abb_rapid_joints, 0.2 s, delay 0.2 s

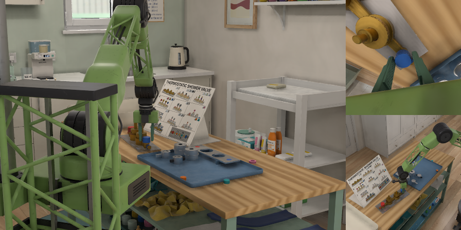R joints -14 57 87 0 36 -1, 945 217 41, 0 0 -100, 26 -97 0, 42. Torso joints 726. Base. Camera -1147 -697 628, 92 34 -20, 35 -94 0
MoveAbsJ [-13.8,56.7,87.0,-0.2,36.5,-0.9], vmax, fine, tool0;
g_MoveTo 42.4;
Set_torso [725.5];
Set_base [0.0,0.0,0.0];

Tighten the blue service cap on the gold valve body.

MoveAbsJ [-13.8,56.6,87.2,-0.3,36.2,-38.4], vmax, fine, tool0;
g_MoveTo 43.0;
Set_base [0.0,0.1,0.0];
